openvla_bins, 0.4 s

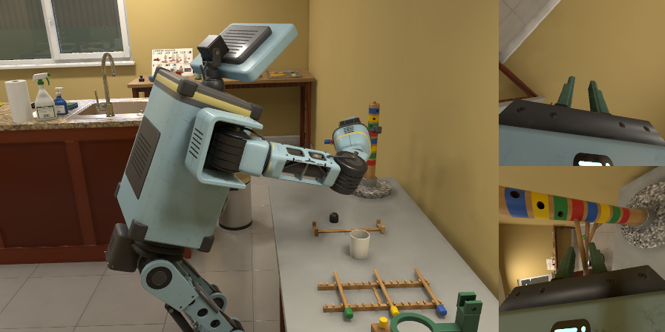R 407 -116 1689, 31 4 95, 26 96 -13, 27. L -170 -297 2185, 84 19 50, 12 -98 16, 27. Base. Camera 732, -3 -94 -34

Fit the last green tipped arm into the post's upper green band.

103 155 77 120 127 98 62 128 128 128 128 128 128 62 128 128 128
